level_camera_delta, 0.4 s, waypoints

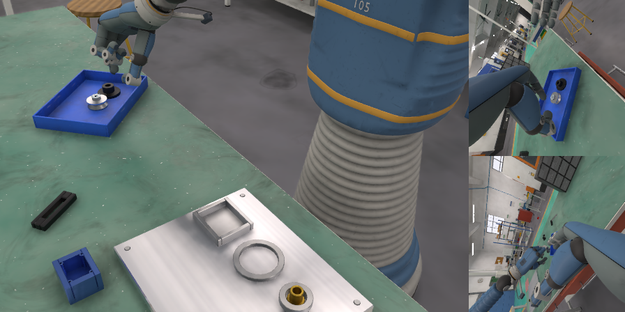R -197 372 1351, 22 -4 -97, -88 43 -22, 154, tips 26 -17 196, 37 167 198, 7 168 200, -22 168 194. L -297 529 1059, -35 91 -22, 65 7 -76, 22, tips 29 -42 176, 31 -109 178, 11 -70 119, -19 -65 106. Camera 628, 0 59 81, 100 -1 0

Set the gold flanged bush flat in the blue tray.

R500500501500500500500t500500500 L578486374501486499499t500500500i500500500m500500500r500500500
